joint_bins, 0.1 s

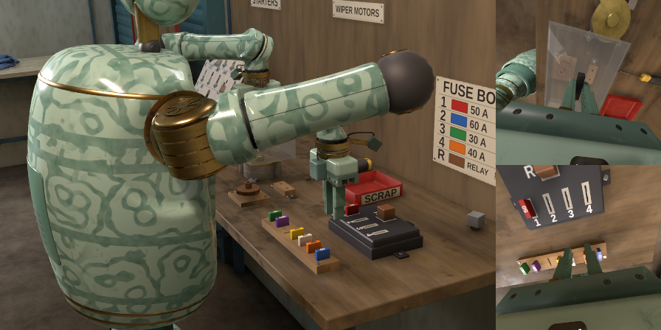R joints 113 23 -113 115 -109 81 -115, 401 -71 943, 1 0 -100, 0 -100 0, 24. L joints 112 69 -99 121 132 -111 -3, 409 319 1019, 0 0 -100, 100 0 0, 11. Torso joints 311. Base. Camera -183 -1094 1444, 35 88 -32, 92 -38 -5

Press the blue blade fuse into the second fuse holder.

129 137 124 144 121 126 137 55 128 128 128 128 128 128 128 0 128 128 128 128
